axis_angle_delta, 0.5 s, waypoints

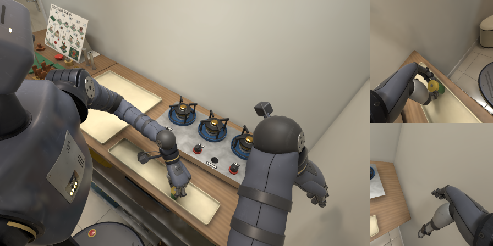R 607 -59 432, 0 0 -100, 100 0 0, 96, tips 15 -12 123, 21 106 124, 4 106 125, -13 107 122, -28 104 102. L 381 137 62, 0 0 -100, -52 85 0, 25, tips 15 -26 124, 24 -66 126, 6 -67 125, -10 -40 61, -21 -39 55. Base. Camera 323 -285 871, 10 70 -71, 99 -6 9

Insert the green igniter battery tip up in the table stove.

left position: 0.8 0.6 3.5; rotation: -0.98 0.17 0.01 0.7; gripper: 1.1; thumb: 0.2 -1.8 -0.5; index: -0.1 0.9 -0.2; middle: 0.0 0.8 -0.3; ring: 0.0 -0.1 -0.4; little: 0.0 -0.1 -0.3
base: 0.0 0.0 0.0
